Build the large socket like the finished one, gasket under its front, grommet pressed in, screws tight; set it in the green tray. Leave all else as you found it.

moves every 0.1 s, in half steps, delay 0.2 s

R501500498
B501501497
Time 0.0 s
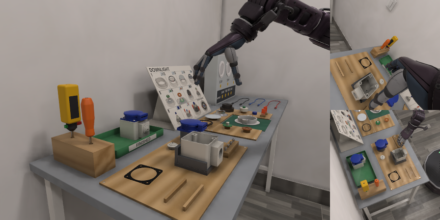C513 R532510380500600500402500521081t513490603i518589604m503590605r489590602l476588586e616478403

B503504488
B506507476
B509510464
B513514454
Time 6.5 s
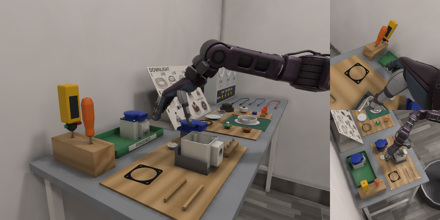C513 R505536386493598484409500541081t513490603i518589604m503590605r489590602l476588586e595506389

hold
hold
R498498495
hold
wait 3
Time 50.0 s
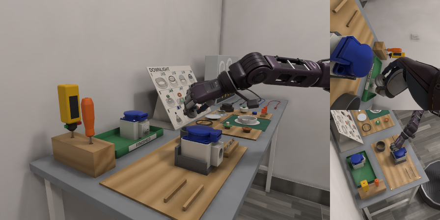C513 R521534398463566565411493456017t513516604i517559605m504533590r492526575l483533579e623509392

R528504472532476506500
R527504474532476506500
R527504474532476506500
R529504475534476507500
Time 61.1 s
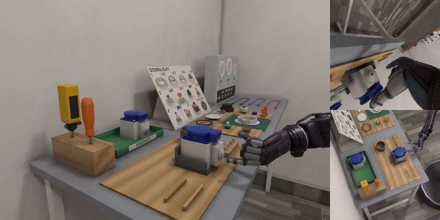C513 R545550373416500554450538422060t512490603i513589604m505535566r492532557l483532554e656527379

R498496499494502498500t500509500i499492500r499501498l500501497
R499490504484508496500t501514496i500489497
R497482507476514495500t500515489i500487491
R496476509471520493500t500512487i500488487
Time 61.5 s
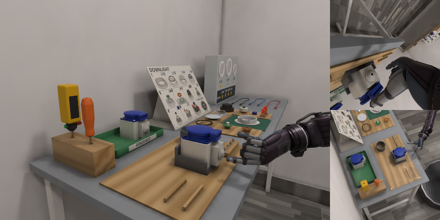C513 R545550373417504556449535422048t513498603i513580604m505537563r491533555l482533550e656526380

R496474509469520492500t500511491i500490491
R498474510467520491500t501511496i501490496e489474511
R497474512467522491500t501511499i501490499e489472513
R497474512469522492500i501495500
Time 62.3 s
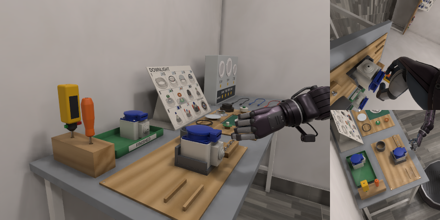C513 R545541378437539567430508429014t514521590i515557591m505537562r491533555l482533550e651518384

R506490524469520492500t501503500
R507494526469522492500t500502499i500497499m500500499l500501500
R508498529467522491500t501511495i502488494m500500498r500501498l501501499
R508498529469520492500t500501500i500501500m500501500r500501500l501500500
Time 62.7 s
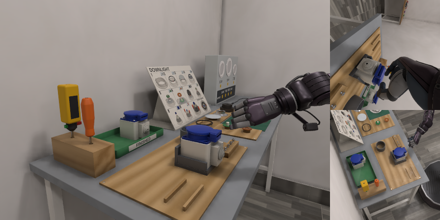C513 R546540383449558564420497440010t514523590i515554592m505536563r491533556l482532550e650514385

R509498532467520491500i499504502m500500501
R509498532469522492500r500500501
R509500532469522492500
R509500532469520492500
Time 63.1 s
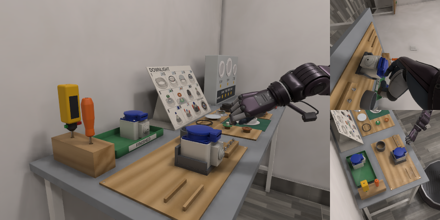C513 R549540389462574556412490453008t514525590i515554592m505537563r491534556l482532550e651512385

R509500532467520491500
R509498532467520491500
R509498532467522491500
R509500532469520492500
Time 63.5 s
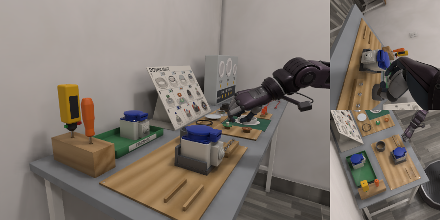C513 R551540395473587542406486469009t514524590i514554592m505536563r491534556l482532550e650510386

R509502532469520492500
R508502533469520492500
R509506536469522492500
R509514538469522492500
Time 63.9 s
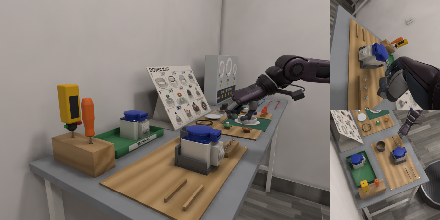C513 R553541402483596524402486486009t514524590i514554592m505536563r491534556l482532550e648509386

R507526542467522491500e487498506
R508536546467520491500e480506507
R508544550469520492500e478516506
R508550550469520492500e474522507
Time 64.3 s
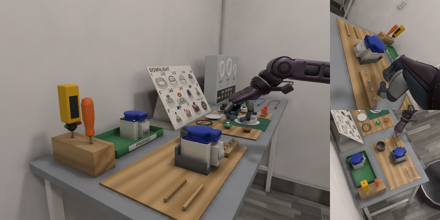C513 R556546409490599503401490503009t514524590i514554592m505536563r491534556l482532550e645510388

R508548546471520493500e474516507
R507544542473518492500
R505538532481514494500
R502538518488508497500
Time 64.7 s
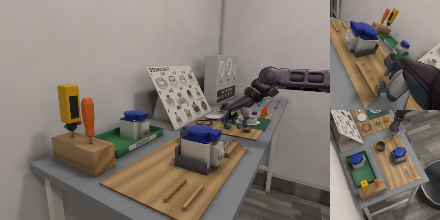C513 R557556419495598483402498518009t514524590i514554592m505536563r491534556l482532550e639513389

R502532507496504499500
hold
hold
R500498496500500500500
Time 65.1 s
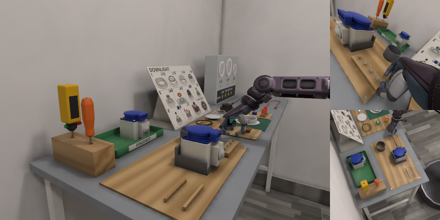C513 R558562421495597478402500522009t514524590i514554592m505536563r491534556l482532550e637516389

hold
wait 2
R498502493
R496504488
R495506485
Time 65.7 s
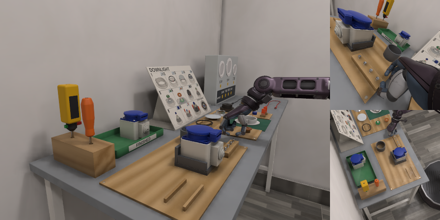C513 R558562421495597478402500522009t514524590i514554592m505536563r491534556l482532550e637516389

R495506485
R497508486
R497506486
hold
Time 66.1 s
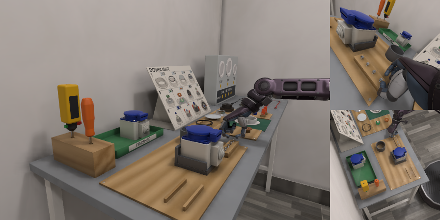C513 R557563418495597478402500522009t514524590i514554592m505536563r491534556l482532550e638517389

R498500495
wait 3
Rt500505500i501495500
hold
Ri500495500
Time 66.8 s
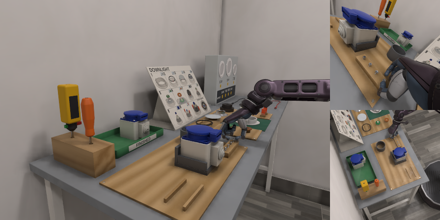C513 R557564417495597478402500522008t514525590i515554592m505536563r491534556l482532550e638517389

Ri500495500
Rt500497500i500495500
Rt500496500i501494499
Rt500500499i500498499
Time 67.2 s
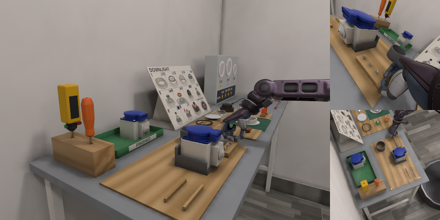C513 R557564417495597478402500522001t514529591i515548592m505536563r491534556l482532550e638517389

Rt501504499i501498498m500500498r500500498l500501499
Ri500499499m500500497l500500498
Rr500500497l500500498
Rt500503499i500498499m500500497l500500498
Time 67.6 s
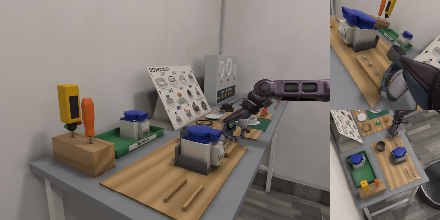C513 R557564417495597478402500522000t515528590i516545591m505536561r491534555l482533549e638517389

Rr500500498
Rr500501498l500501499
R501498498
R501488498
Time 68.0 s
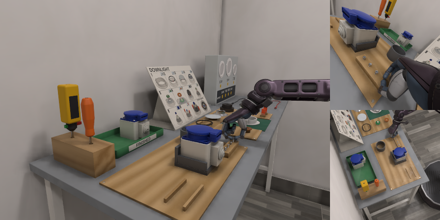C513 R557564417495597478402500522000t515528590i516545592m505536558r492534552l482533547e638517389

R499476497
R493464495500498500500
R487454490496494499500
R474434485492486499500
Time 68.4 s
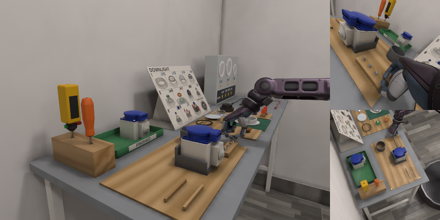C513 R557561417495597478402500522000t515528590i516545592m505536558r492535551l482534547e638515389

R462418481489482500500
R448424475488480502500
R435440468488480502500e428472512
R424468463489482500500
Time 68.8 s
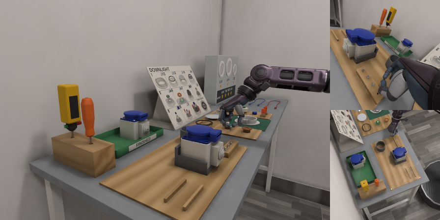C513 R551548415498596472401501512000t515528590i516545592m505536558r492535551l482534547e630511391

R416488462492486499500
R412500461494488500500
R414504462493488502500
R424504463495490502500
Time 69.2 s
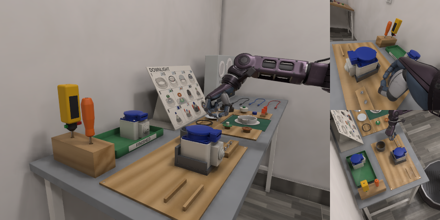C513 R536542408501594465400501500000t515528590i516545592m505536558r492535551l482534547e613509392

R436506466495492502500
R459510467497494501500
R482514469
R497510480
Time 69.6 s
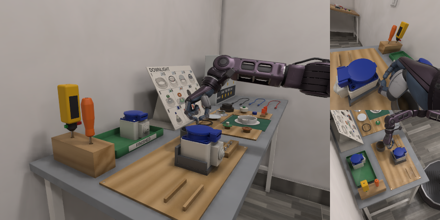C513 R522543401503592461400500493000t515528590i516545592m505536558r492535551l482534547e601511390

hold
hold
hold
hold
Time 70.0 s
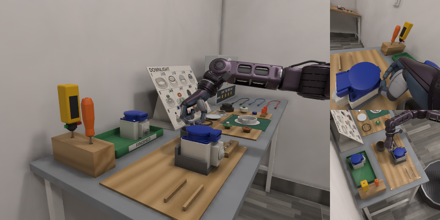C513 R520545398503592461400500493000t515528590i516545592m505536558r492535551l482534547e602512390

R501500496
R502502494
R500504494498500499500
R500504496
R500506496
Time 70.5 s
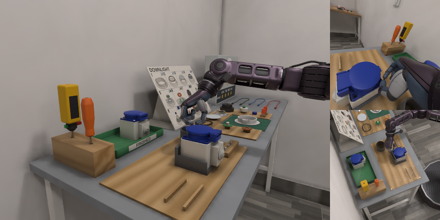C513 R521546398503592461400500493000t515528590i516545592m505536558r492535551l482534547e602512391

R500506496502500501500
R501506496504500501500
R501506498506500500500
R500504496510500502500
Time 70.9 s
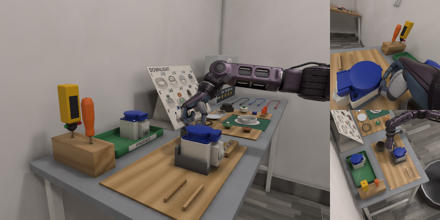C513 R521547397503592462400500493000t515528590i516545592m505536558r492535551l482534547e603513391

R498504493513500501500e507490503
R500504494514500501500
R500504494514500501500
R500502494510500502500
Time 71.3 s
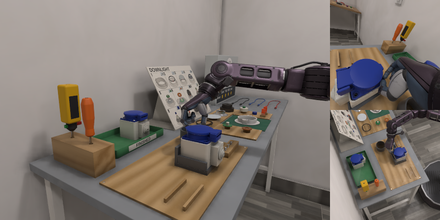C513 R521548397502595469400500493000t515528590i516545592m505536558r492535551l482534547e605512391

hold
R499498497
hold
hold
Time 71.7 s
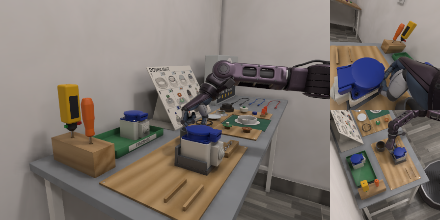C513 R521548397502596473400500493000t515528590i516545592m505536558r492535551l482534547e606511391

Rt500501499i500499499
Rt500499500i500499500
Rt500498500i500502500
Rt500496500i499505500
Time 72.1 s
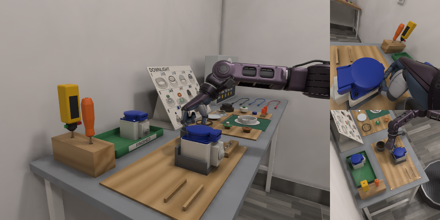C513 R521548397502596473400500493000t514528590i516545592m505536558r492535551l482534547e606511391

Rt500495500i499510500m500500501r500500501l500500501
Rt500497500m500500502r500500502l500499502
Rm500499503
Rm500500503r500500502l501499502
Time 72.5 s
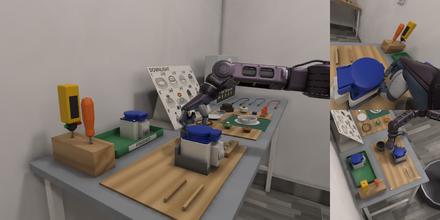C513 R521548397502596473400500493009t514523590i515554592m505536559r492535552l482533548e606511391

hold
hold
R499488504t500501500i500498500r500499501
R499476513501500498500t500503499i500496499m500500498r500499499l500501499
R508468523505506498500t500501500i500499500m500500501r500499501l500501500
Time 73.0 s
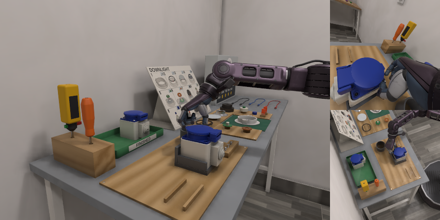C513 R521548397502596473400500493010t514523590i515555592m505536562r492534554l482532550e605511391

R521468528509512499500i500501500l500500501
R541482527513520499500
R558496523517526496500
R568504518519530495500e585478504
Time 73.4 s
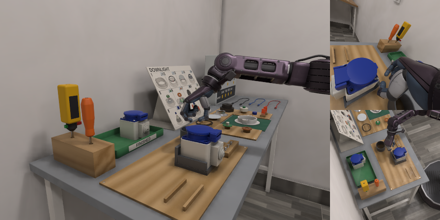C513 R525543403501597478400501500008t514524590i515554591m505536562r492533555l482533550e610508392

R569506517519532497500
R568510518519532497500
R567518520519532497500
R565532521519530495500
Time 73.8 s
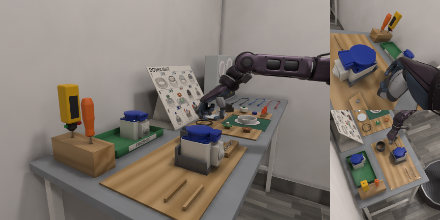C513 R538544407500600490402502522009t514524590i515554591m505536562r492533555l482533550e626504392

R560544522517528496500
R552552521515524495500
R542552519512520496500
R526546510510512497500
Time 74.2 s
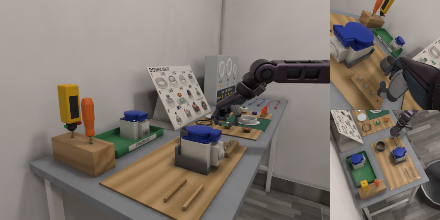C513 R551552412502600502409501541009t514524590i515554591m505536562r492533555l482533550e637506390

R511538504504506500500
R504524500
hold
hold
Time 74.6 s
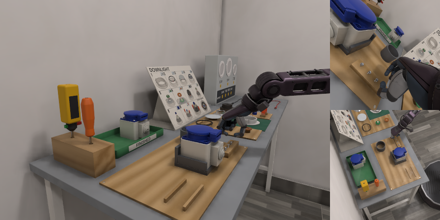C513 R554560414503600506411500546009t514524590i515554591m505536563r492533555l482533550e640510389

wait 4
R498498499
hold
hold
hold
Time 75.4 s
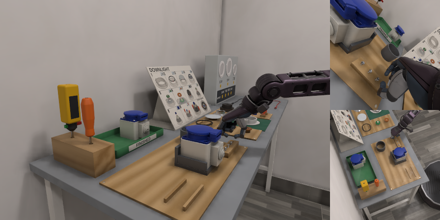C513 R554560414503600506411500546009t514524590i515554591m505536562r492533555l482533550e640510389

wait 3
R498504493
R496512488
R493516484503502499500
R493516486
hold
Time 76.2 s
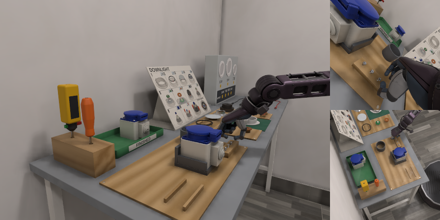C513 R554562413503600506412500547009t514524590i515554591m505536562r492533555l482533550e639511389

R498504495
hold
hold
hold
Rt500505500i500495500
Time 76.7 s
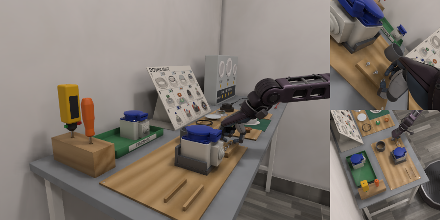C513 R553564412504600507412500547009t514524590i515554591m505536562r492533555l482533550e639511390

hold
Ri500495500
Ri500495500
Ri500495500
Rt500502500i501495500
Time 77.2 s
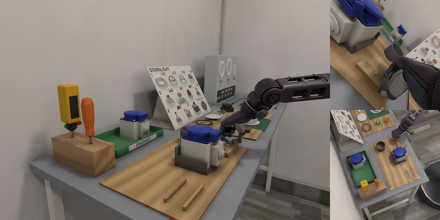C513 R553564412504600507412500547001t514529590i515549592m505536562r492533555l482533550e639511390

Rt500499500i500499500
Rt501502499i501498498m500500499l500500499
Rt501503498i501497498m500500497r500500498l500500498
Rt500504498i500496498l501500498
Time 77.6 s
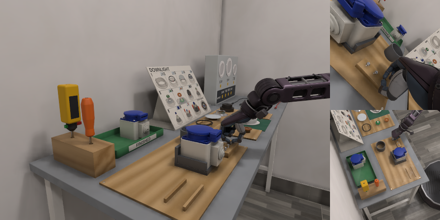C513 R553564412504600507412500547000t514529590i516546592m505536562r492533555l482533550e639511390

Ri500497499m500500497r500500497l501500498
Rt500503499l500500498
Rm500500498r500501498
Rl500501499
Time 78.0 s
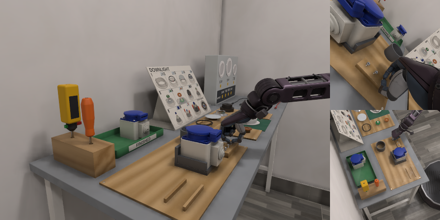C513 R553564412504600507412500547000t514529590i516546592m505536559r492533552l482533547e639511390

hold
R499498497
R499488497
R499474497e504482500
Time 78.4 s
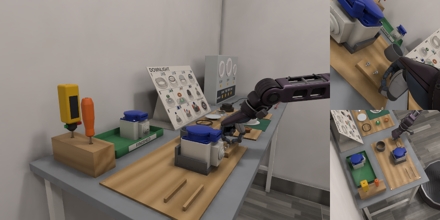C513 R553564412504600507412500547000t514529590i516546592m505536557r492534551l482534546e639511390

R498458495500502500500
R494444489501504498500
R488422482501508498500
R482404474503512497500
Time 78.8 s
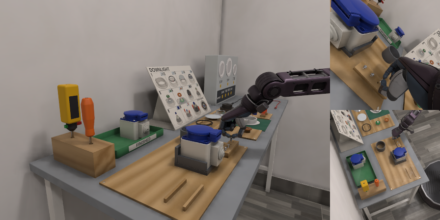C513 R553556411504600507412500548000t514529590i516546592m505536557r492534551l482534546e639507390

R466400465504520495500e457448506
R447416455505526493500e425426505
R423448446507532492500e393412498
R409478442507538492500e368412486
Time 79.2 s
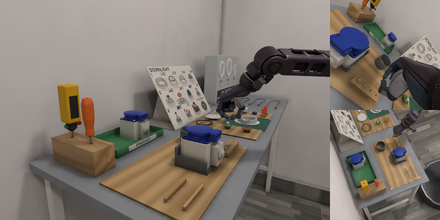C513 R547538405507599508419501559000t514529590i516546592m505536557r492534551l482534546e630497391

R401496441507540492500e353416470
R401500441509540493500e346420450
R403500442510540491500e346428428
R406500443509538493500e352442413
